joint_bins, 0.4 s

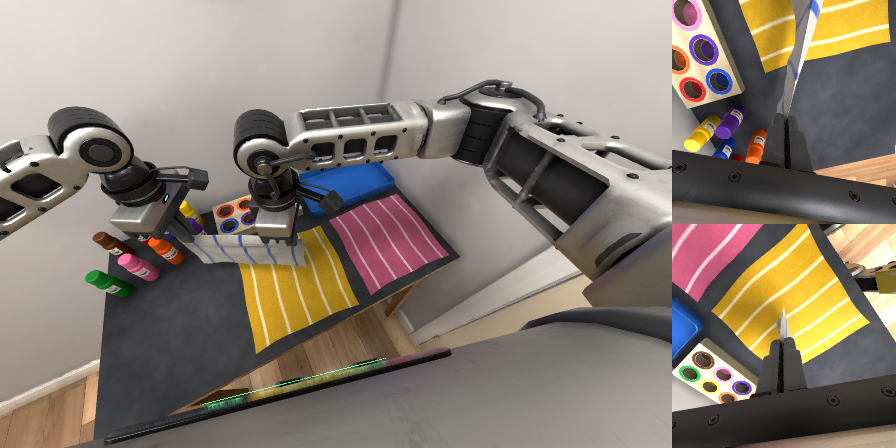R joints 78 12 -88 104 -102 92 16, 349 23 942, 0 0 -100, -97 25 0, 2. L joints 59 52 -63 114 74 -99 -49, 399 221 942, 0 0 -100, -97 25 0, 2. Torso joints 451. Base. Head -12 55. Camera 111 -15 1313, 56 -12 -82, -21 -98 0

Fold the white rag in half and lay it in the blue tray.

133 137 124 126 115 121 102 0 127 121 129 129 114 136 148 0 128 128 128 128 128 128
